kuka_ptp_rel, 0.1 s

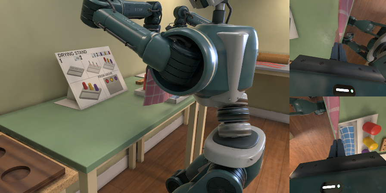R joints 107 79 -77 125 -70 111 -40, 314 -329 261, 0 0 -100, 100 0 0, 2. L joints 113 5 -85 100 -67 91 6, 320 -67 263, 1 -1 -100, -100 1 -1, 2. Torso joints 353. Base. Camera -211 799 436, 51 -80 -31, -84 -55 3

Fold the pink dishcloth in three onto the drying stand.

R: PTP_REL {A1 -0.03, A2 0.12, A3 -0.02, A4 -0.02, A5 -0.04, A6 -0.03, A7 -0.15}
R: GRIP(1.4)
L: PTP_REL {A1 0.01, A2 -0.13, A3 -0.02, A4 -0.12, A5 0.00, A6 0.02, A7 0.00}
L: GRIP(0.8)
SET_base({forward 0.0, left -1.0, turn_left 0.00})
